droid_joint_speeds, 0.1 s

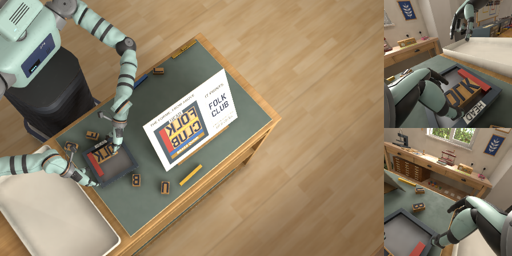R joints 74 84 -65 108 81 -56 98, 578 -282 153, 16 42 -89, 94 -34 0, 42, tips 13 2 105, 13 76 105, 5 36 62. L joints 75 23 -59 76 90 -56 52, 532 -127 71, -31 -43 -85, -82 57 0, 42, tips 13 -2 105, 13 -77 105, 5 -36 62. Torso joints 235. Base. Camera 1037 -435 1814, -14 31 -94, 84 54 6

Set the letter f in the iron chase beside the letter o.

[0.00, 0.00, 0.00, 0.01, 0.00, -0.01, 0.01, 0.49, 0.000, 0.000, 0.000, 0.000, 0.000, 0.000, 0.000, 0.000, 0.000, 0.12, -0.13, 0.11, -0.26, 0.71, -0.52, -1.21, 0.48, 0.000, 0.000, 0.000, 0.000, 0.000, 0.000, 0.000, 0.000, 0.000, 0.000, 0.000, 0.000, 0.00]
